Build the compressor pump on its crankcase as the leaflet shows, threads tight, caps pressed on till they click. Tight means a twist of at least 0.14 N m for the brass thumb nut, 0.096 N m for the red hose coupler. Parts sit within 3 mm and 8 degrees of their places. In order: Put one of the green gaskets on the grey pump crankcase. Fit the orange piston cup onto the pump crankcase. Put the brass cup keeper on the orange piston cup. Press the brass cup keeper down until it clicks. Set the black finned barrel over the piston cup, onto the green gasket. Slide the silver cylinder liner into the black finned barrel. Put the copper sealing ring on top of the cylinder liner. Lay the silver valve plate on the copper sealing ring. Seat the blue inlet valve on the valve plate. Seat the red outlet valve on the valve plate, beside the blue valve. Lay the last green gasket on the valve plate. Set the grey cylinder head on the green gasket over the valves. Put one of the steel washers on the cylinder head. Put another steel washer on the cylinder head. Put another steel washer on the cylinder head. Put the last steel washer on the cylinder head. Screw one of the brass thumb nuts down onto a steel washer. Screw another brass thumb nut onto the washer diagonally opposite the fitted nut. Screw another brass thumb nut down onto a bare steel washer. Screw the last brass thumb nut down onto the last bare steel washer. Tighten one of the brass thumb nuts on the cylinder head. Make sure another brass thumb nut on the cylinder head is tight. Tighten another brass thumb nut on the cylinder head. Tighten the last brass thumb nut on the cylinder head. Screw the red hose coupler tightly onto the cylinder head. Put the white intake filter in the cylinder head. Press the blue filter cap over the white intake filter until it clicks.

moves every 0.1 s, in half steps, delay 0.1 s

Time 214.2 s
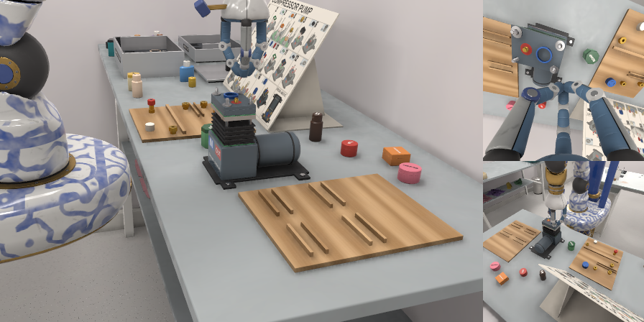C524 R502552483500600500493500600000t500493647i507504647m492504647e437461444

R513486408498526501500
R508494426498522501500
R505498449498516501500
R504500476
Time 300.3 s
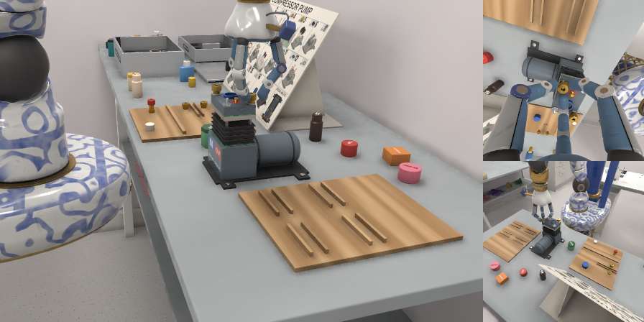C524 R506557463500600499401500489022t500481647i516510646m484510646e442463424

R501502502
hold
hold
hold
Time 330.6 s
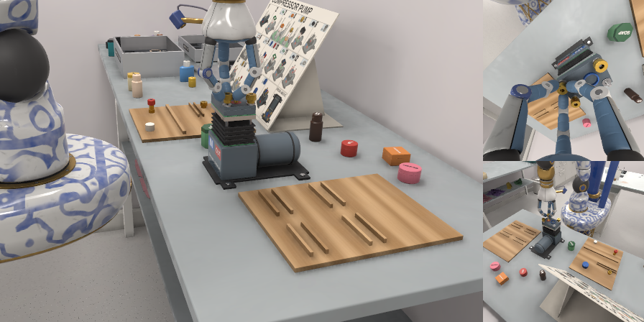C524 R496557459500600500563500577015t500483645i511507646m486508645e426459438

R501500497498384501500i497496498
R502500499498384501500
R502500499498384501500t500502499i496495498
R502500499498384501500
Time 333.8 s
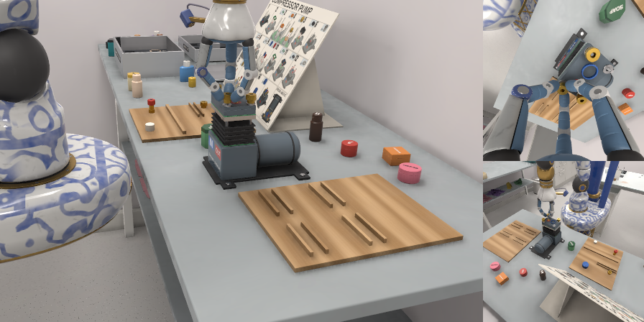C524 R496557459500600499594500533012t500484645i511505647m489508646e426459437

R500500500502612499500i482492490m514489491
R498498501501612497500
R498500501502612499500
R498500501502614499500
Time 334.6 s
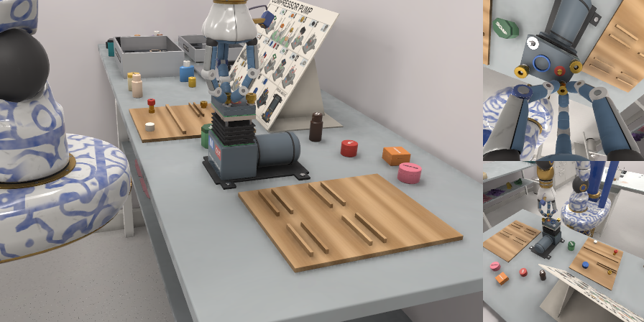C524 R496557459500600499528499404012t500485645i510507647m488507647e426459438

R499500503502614499500
R500500504499614498500
R500498504499612498500
R502498504502590499500i485489490
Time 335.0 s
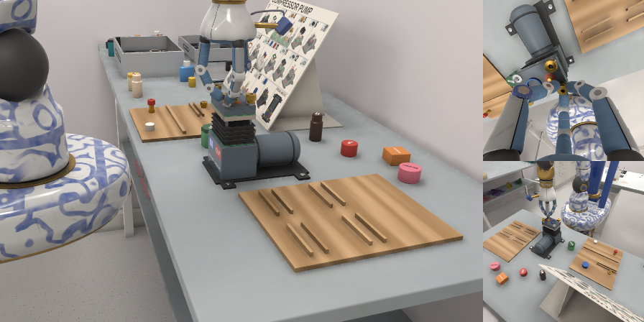C524 R496557459500600499436499423012t500485645i510508647m489508646e426459438

R502500504502546499500
hold
hold
R501500502500500500500
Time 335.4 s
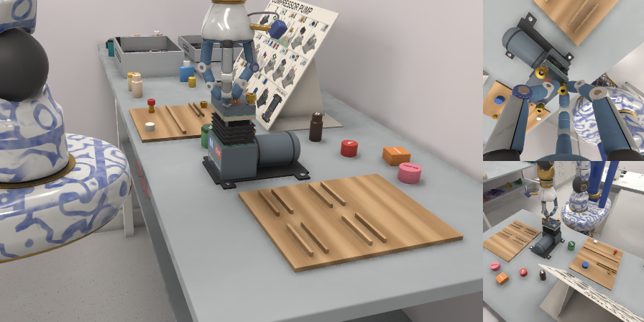C524 R496557459500600499416500446012t500485645i510507647m489508646e426458438

hold
hold
hold
R500500500500500500500i484488489
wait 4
R502500504500492500500t500506498i492494496m508496496
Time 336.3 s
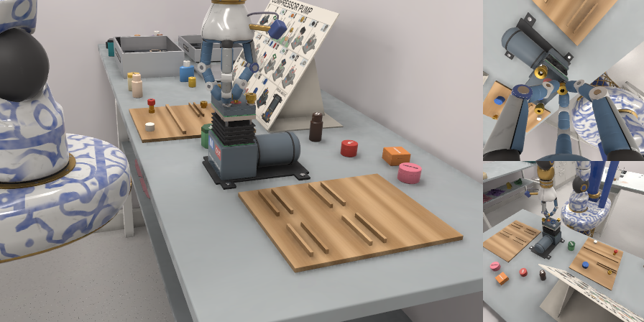C524 R496557459500600499415499447012t500484645i510506647m489508646e426458438

R502498505500486500500t500499500i499500500m501500500
R502498505500482500500i501500500m499500500
R502500504500472500500t500498500i501500499m499500500
R503500501500438500500t500497500i501499499m498501499
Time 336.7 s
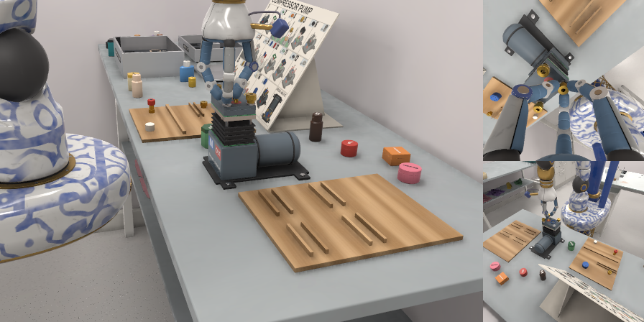C524 R496557459500600499420499440015t500484645i512509648m488509647e426459438

R503500501500404500500t500499500
R501500502500390500500t500501500
R500500500500388500500i500498499
R499500498498386501500
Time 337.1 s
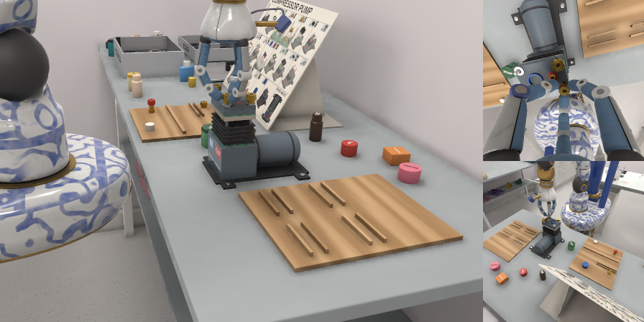C524 R496557459500600499472499404018t500482645i514509647m485509646e426459438

R500500500498386501500
R500500500499388503500
R500500500499388503500
R500500500500388500500
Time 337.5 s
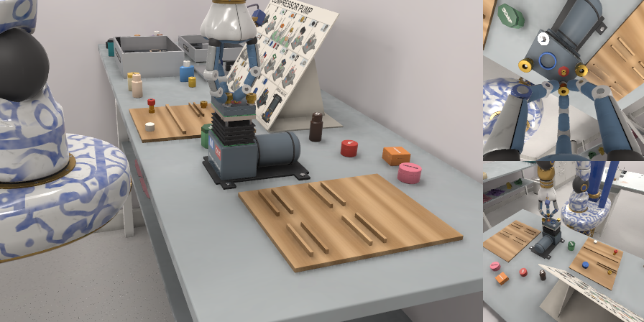C524 R496557459500600499555499417017t500483645i514508646m485510646e426459438

R500500500500386500500i499500500
R500498500498386501500t500499500i502502500m499500500
R500500500498388501500
R500500500499388503500
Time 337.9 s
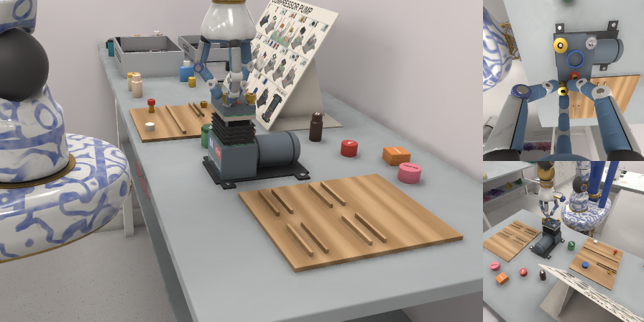C524 R496557459500600499599499489017t500483646i513508646m485510646e426459438

R500500500499388503500i502501500
R500500500500388500500
R500500500500388500500
R500498500498386501500
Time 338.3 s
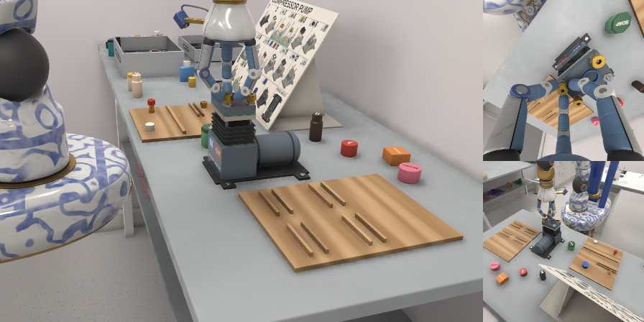C524 R496557459500600499580501560020t500482646i516509646m484510646e426459438

R500500500498386501500
R500500500498388501500t500500501
R500500500498388501500
R500500500500388500500
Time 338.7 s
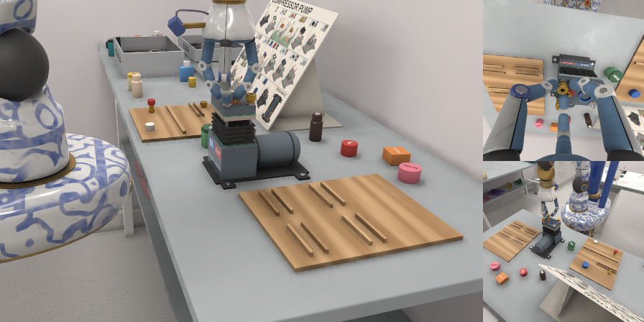C524 R496557459500600499496501600021t500482646i516510646m484510646e426459438

R500498500500388500500
R500498500498386501500m499500500
R500500500498386501500t500499500
R500500500498388501500
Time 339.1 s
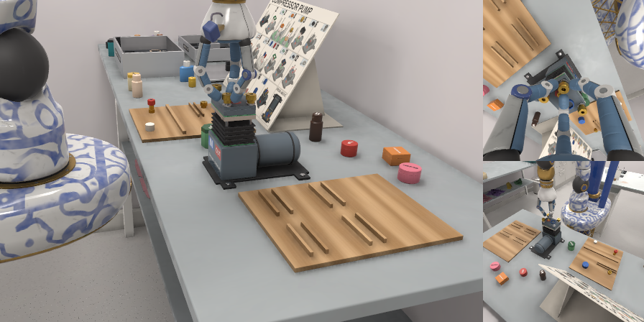C524 R496557459500600499421501561021t500482647i516510646m484510646e426459438

R500500500500396500500
R500500500500436500500
R499500498500478500500
hold
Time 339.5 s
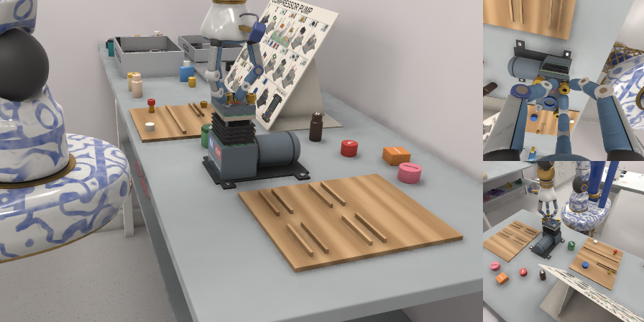C524 R496557459500600499400500495022t500481647i516510646m484510646e426459438

hold
R500498500500504500500t500503500i498499500m501499500
R500498500500510500500t500505500i496498500m503498500
R500500500500518500500t500505500
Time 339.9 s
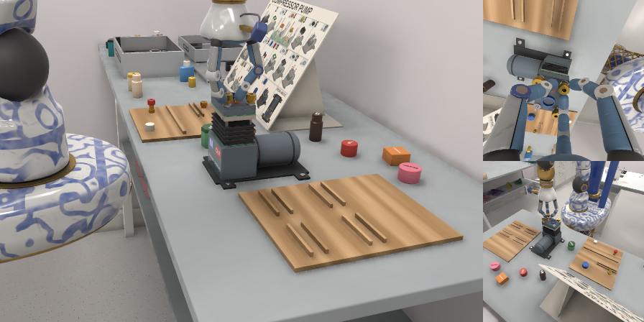C524 R496557459500600499400500494022t500481647i516510646m484510646e426458438

R500500500500530500500t500505500i496497500m503498500
R500500500500562500500t500501500i501500500m504498501
R500500500500596500500i500500499
R500500500502610499500t500500499i500501499m504497500
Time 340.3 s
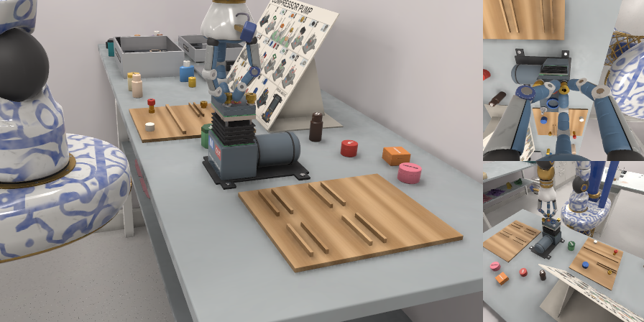C524 R496557459500600499401500514015t500486647i514508647m486508646e426458438

R500500500502614499500t500506498i493497498m503498498
R498500501500614500500t500511495i487493494m509494494
R500500500500612500500t500516493i482490491m514491490
R500498500502612499500t500516492i483490490m514490490
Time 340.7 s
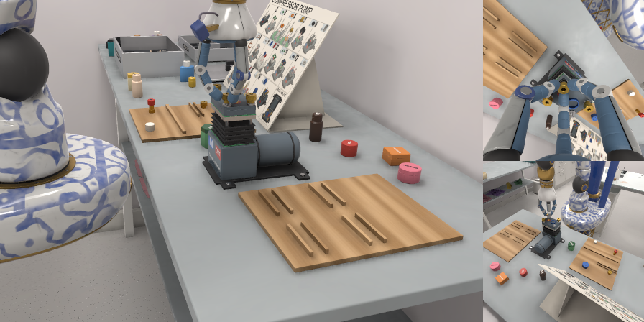C524 R496557459500600499445501583014t500485647i514508647m489508647e426459438

R500498500502614499500i484490491
R498498501502614499500i485490491
R498498501500614500500m512489491
R498498501500614500500
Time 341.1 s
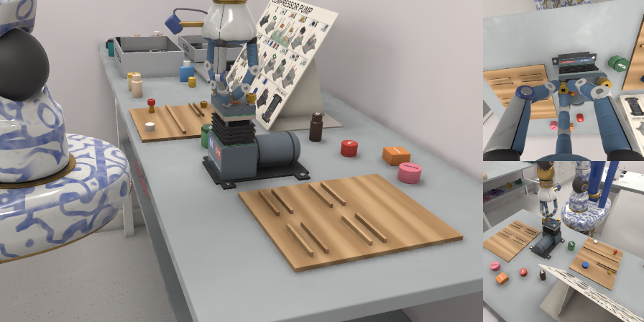C524 R496557459500600499528501596011t500486647i512507646m490508646e426459438

R499498503502612499500
R499498503501612497500
R499498503502614499500
R499498503502614499500i487489491
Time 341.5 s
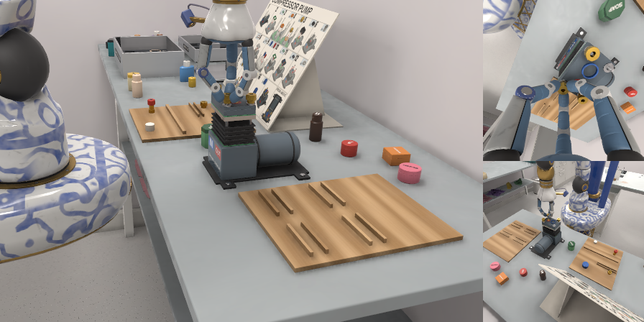C524 R496557459500600499591500541012t500486647i512507646m489507646e426459438

R501498502500614500500
R501498502500612500500
R501498502501612497500m514488490
R499498503501614497500
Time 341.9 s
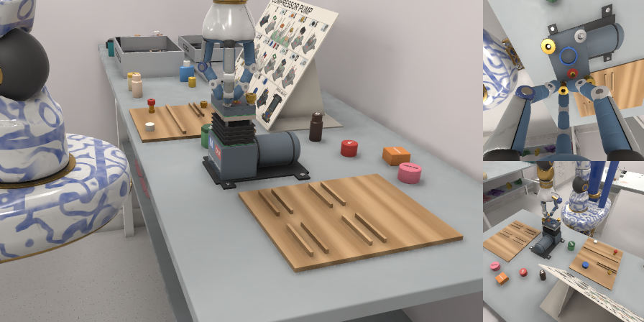C524 R496557459499600499585500447012t500486647i512507646m489507646e426459438

R501498502501614497500
R501498502502612499500i487488491
R501498502502612499500
R501498502500614500500
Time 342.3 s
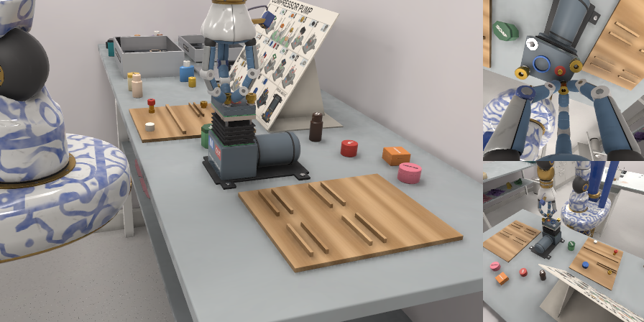C524 R496557459500600499514499401012t500486647i512507646m489507646e426459438

R501498502499614498500
R501498502499614498500
R503498501501606497500
R503498501502564499500
